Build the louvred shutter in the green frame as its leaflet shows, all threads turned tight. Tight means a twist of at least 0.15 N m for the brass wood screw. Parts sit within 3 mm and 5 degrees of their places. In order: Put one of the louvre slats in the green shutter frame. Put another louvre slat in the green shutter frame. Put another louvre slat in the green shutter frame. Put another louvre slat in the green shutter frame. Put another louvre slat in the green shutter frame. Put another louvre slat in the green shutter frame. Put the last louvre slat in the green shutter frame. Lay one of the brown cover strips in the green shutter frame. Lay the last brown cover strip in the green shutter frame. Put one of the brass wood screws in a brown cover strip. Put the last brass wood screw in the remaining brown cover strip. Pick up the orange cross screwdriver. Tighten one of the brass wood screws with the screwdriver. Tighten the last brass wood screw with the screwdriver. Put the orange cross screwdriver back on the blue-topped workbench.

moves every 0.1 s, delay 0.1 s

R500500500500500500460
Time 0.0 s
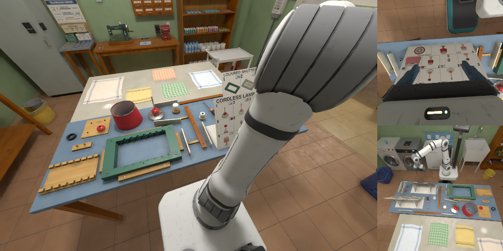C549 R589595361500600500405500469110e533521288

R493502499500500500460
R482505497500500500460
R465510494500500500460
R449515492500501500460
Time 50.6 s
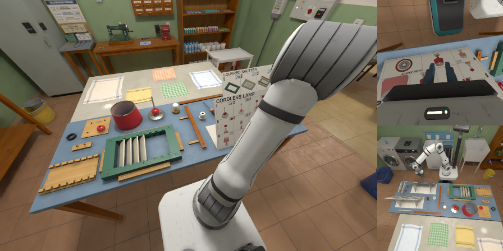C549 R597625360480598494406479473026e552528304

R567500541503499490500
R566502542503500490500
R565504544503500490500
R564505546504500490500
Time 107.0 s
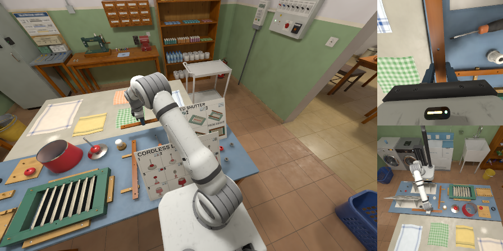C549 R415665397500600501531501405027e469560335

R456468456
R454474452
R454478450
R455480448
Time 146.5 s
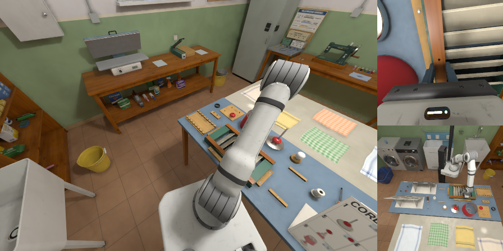C549 R597688376501600501417501444027e566552334

R501503496
R501503495
R501503495
R501503495
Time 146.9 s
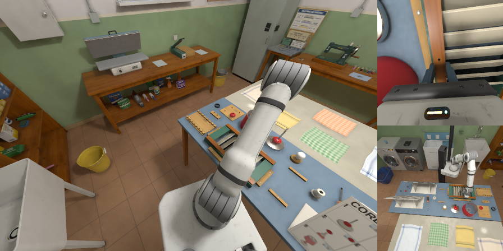C549 R597688375500600501417501445027e566552333

R501503495
hold
R500503494
R500503494500500500500
R499503496500498500500
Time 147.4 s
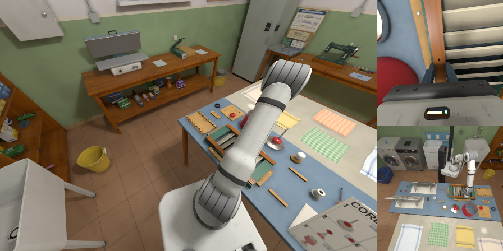C549 R597688375501600501417501445027e566551333

R499504497499496500500
R498503499499495500500
R498503501
R498503502499498500500
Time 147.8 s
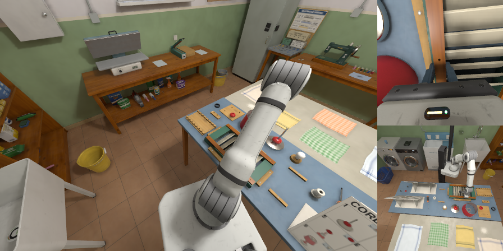C549 R597688375501600501418501442027e566552333

R499503502500502501500
R499503502500505500500
R500503501500505500500
hold
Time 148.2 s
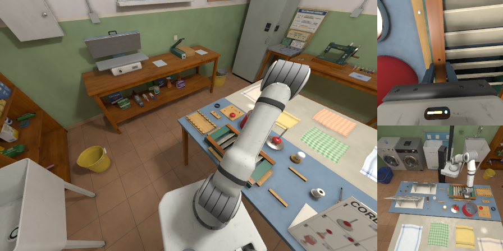C549 R597688376500600500417500444027e566552334

R499503500
R498503500
R498503499
R497503498
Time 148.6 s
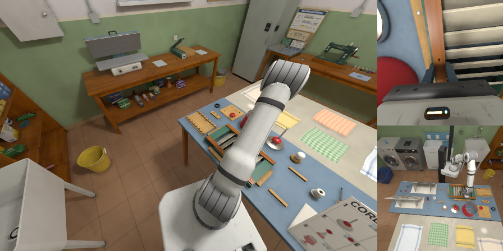C549 R597688375501600500417501445027e566552334

R496503498
R495503498
R494503497
R493503497
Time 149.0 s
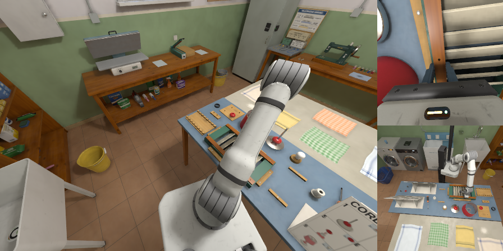C549 R596688375501600501417501444027e565551333

R493503497
R494503497499499501500
R496503497499494501500
R498503498499490501500
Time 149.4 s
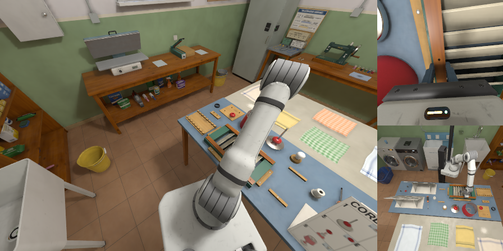C549 R596688375502600501418502443027e565551333

R500503499499491501500
R502503499499495501500
R502503500500501501500
R503503500500506500500
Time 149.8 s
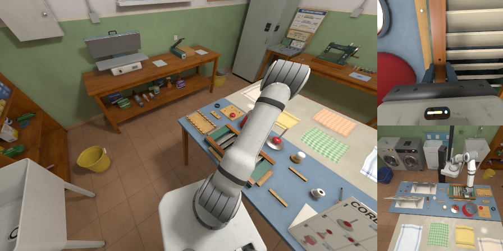C549 R597688375500600500420500440027e566552334

R502503501500508500500
R501503501500506500500
hold
R500503502
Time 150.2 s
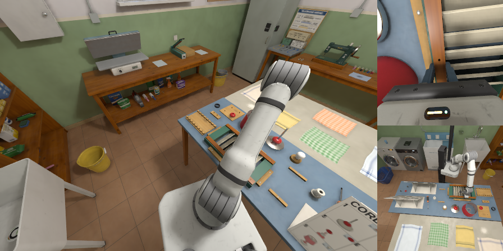C548 R597688376500600500417500444027e566552334

hold
R499503502
R499502503
R498502504
R498502504
R498503505
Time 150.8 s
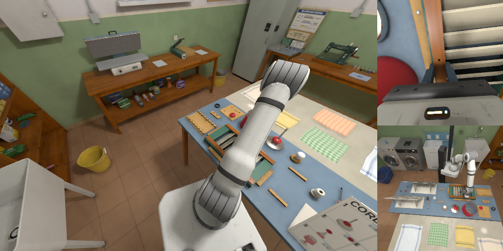C548 R597688376500600500417500444027e566552334

hold
R498502505501500500500
R499502503501496500500
R500503501501493500500
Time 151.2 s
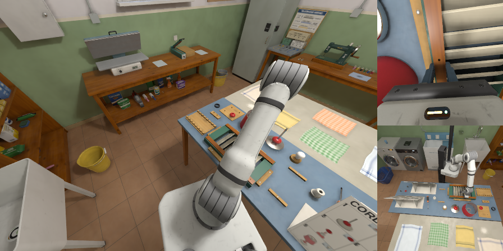C548 R597688376500600500418500443027e566552334

R501502499501492500500
R501502498
R502503497500498499500
R501503497500503499500
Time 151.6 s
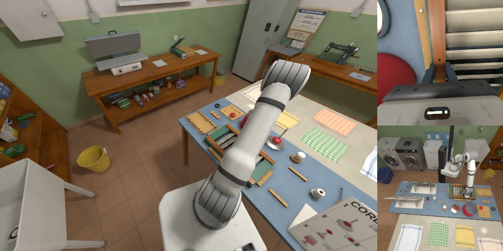C549 R597688375500600501420500440027e566552334

R500503498500507500500
R500503499500507500500
R499503499500505500500
R500502500
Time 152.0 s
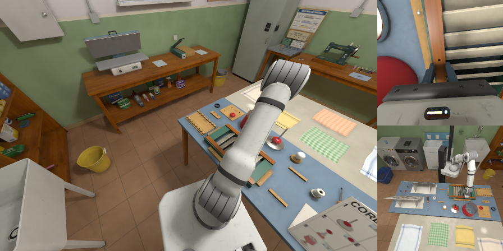C549 R597688375500600501417501444027e566552334

hold
hold
R500500500500500500500
hold
hold
hold
R500500500500500500500
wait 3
R500500500500500500511
hold
hold
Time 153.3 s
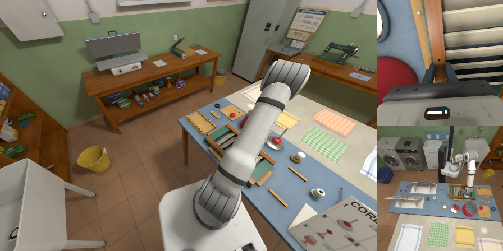C549 R597688375500600500417500444027e566552333

hold
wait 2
R500498500500501500500
R500490500500503500500
R499479502500504500500
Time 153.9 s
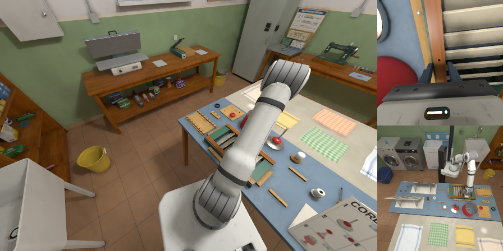C549 R597688375500600500417500445038e565551333

R494466511500508500500
R488462525500513500484
R480474543500522500500
R474490555500529500500
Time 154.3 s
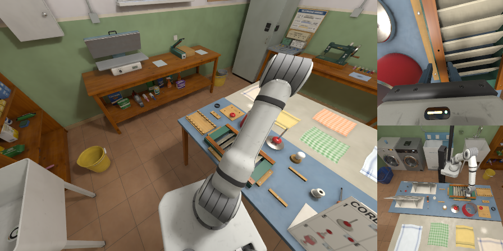C549 R594675382500600501410501457037e559546332

R471499562500532501500
R471500563500533501500
R471500562501533501500
R470500563501534500500
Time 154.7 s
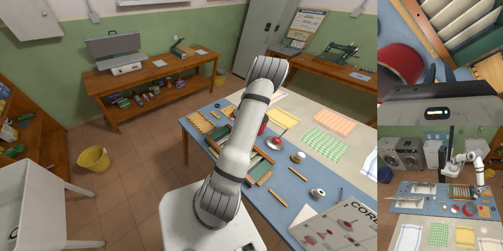C549 R583674407500600500400500501022e552555344

R470500563501534500500
R471500562500533500500
R473502559500531501500
R475505553501528501500
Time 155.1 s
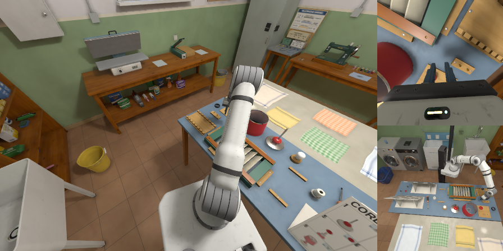C549 R571674432500600499411500545022e546569357

R482513539501521500500
R489520525501514500500
R495522512
R499519505501502500500
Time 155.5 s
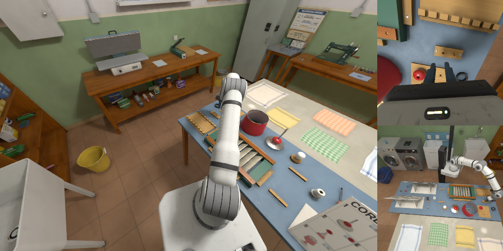C549 R564680446500600500426500568022e544583365

R500511501
hold
hold
R500500499
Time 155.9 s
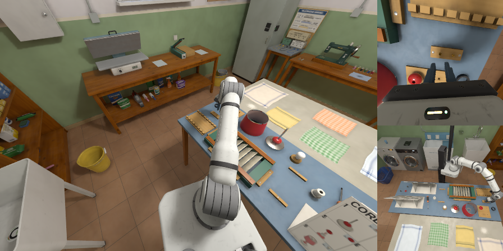C549 R564684447500600500427500568022e544585365

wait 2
R500500500
R496505496
R492512493500499500500
R490519491
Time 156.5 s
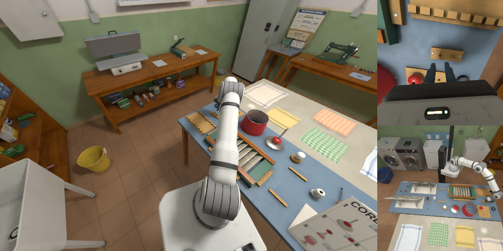C549 R562686446500600500426500568022e543584365

R492521493500499500500
R495519495
R498514498
R499507500
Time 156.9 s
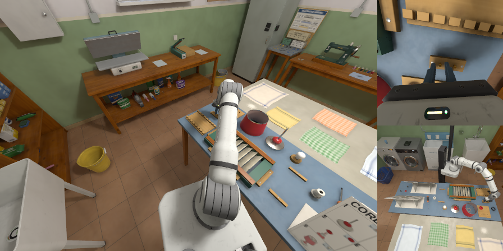C549 R560694443500600500426500567022e542586366

hold
hold
R500500499500500500478
hold
hold
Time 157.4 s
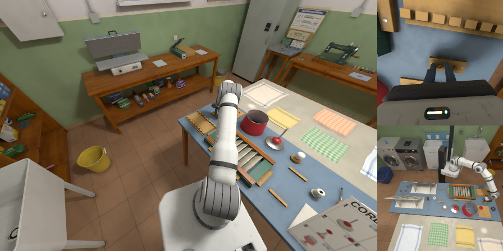C549 R560695443500600500426500567020e542586366

hold
hold
hold
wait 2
R500490500
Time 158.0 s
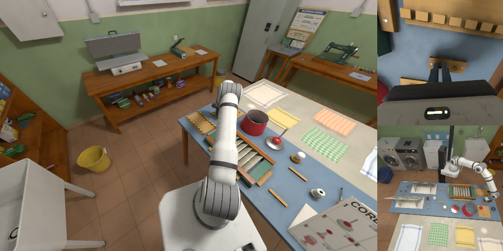C549 R560695444500600500426500567008e542586366

R501479500
R502464498
R504457492
R514458475
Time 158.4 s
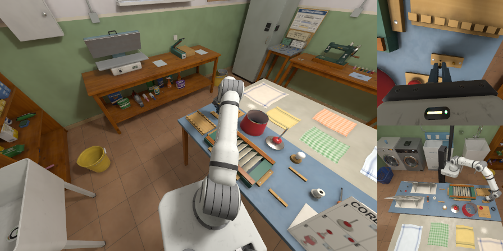C549 R561682442500600501426500567008e542578363

R525467455
R534479441
R536488436
R536495435
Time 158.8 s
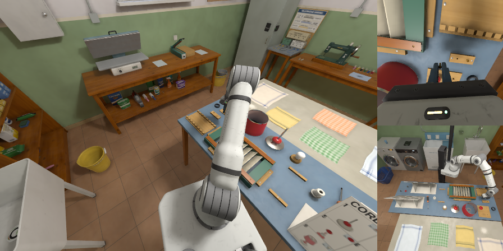C549 R572673422500600501426499567008e548559350

R536495435
R537495435
R537495435499500500500
R536495436
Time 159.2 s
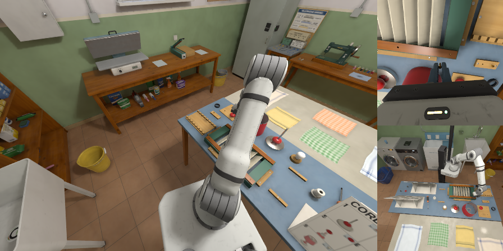C549 R587671395500600501426499567008e555547335

R535496438
R530502447
R523510460
R513517478
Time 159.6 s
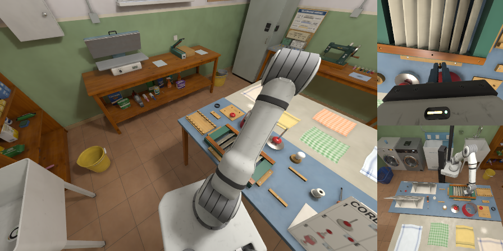C549 R599671374500600501426499567008e561542325

R506518491
R501513498
R500506499
R500501500
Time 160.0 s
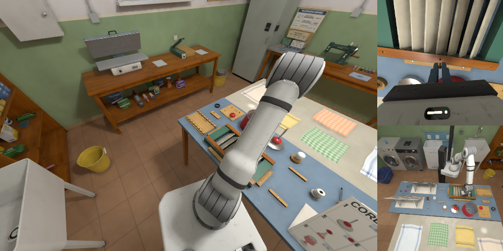C549 R600677371500600500426500567008e564544326

hold
hold
hold
R500506500500499500500
R500512500
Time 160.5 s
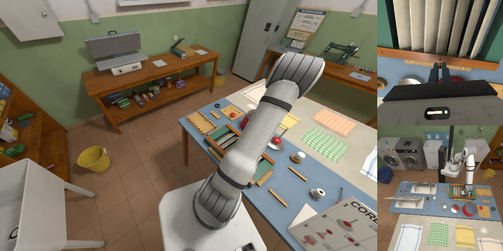C549 R600677371500600500425500567008e564545326

R499514500
R499510500
R500507500
R500506500
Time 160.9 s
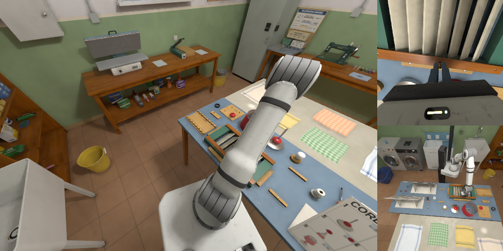C549 R600682371500600500425500566008e566547329

R500504500
hold
hold
R501503500
hold
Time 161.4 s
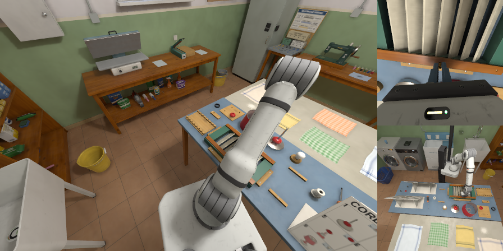C549 R600682372500600500425500566008e566548329

R501503501
R500503501
R498503501
R497502500
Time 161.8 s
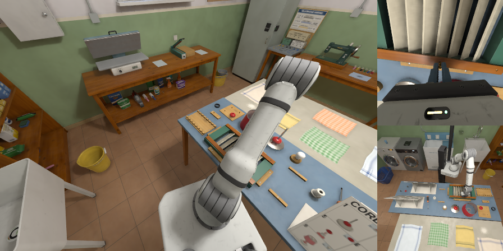C549 R600682372500600500425500566008e566548329

R497502499
R498502498
R499502497
hold
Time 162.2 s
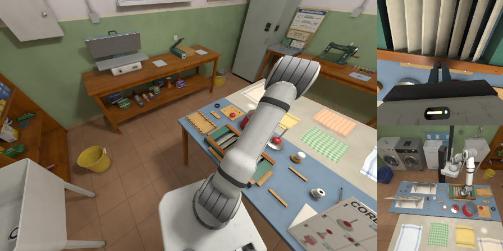C549 R600682371500600500425500566008e566548329

R501502498
R502502499
hold
R503502500
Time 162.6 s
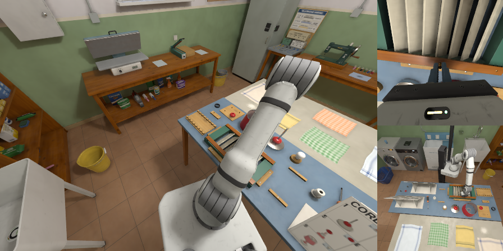C549 R600682371500600500425500566008e566548329

R502502501
R501502502
hold
R499502500
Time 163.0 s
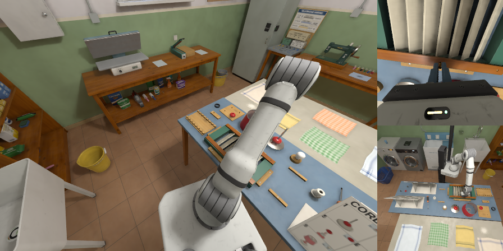C549 R600682372500600500425500566008e566548329

hold
hold
R500502500
R501502501
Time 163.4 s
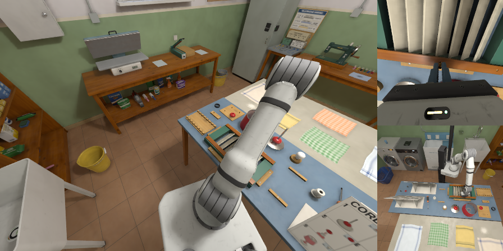C549 R600682372500600500425500566008e566548329

R500502502
R499502502
R497502501
R496502500
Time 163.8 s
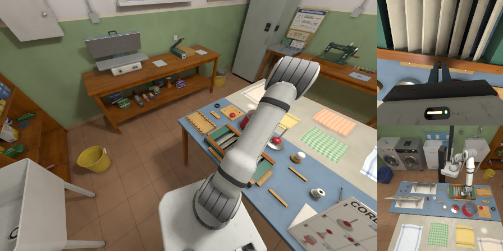C549 R600682372500600500425500566008e566548329

R496502498
R497502497
R499502496
R500502496
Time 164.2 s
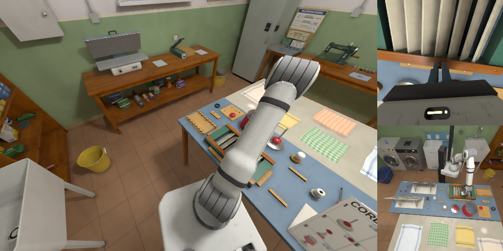C549 R599682371500600500425500566008e565547329

R502502497
R503501499
R504499501
R504499501
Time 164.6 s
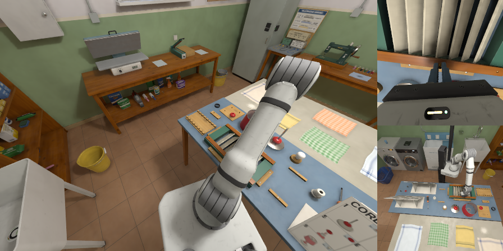C549 R600683371499600500425500566008e566548329

R503499502
R501499503
R499500502
R498500500
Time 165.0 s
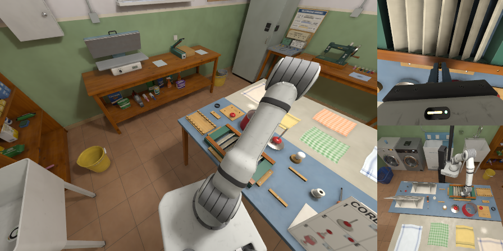C549 R600683372500600500425500566008e566548329

hold
R499499499
hold
hold
hold
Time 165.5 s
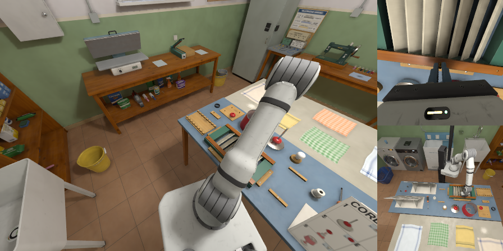C549 R600683371500600500425500566008e566548329

R500502500500502500500
R500505500500505500500
R499505501500507500500
R499504501500508500500
R499502500500510500500
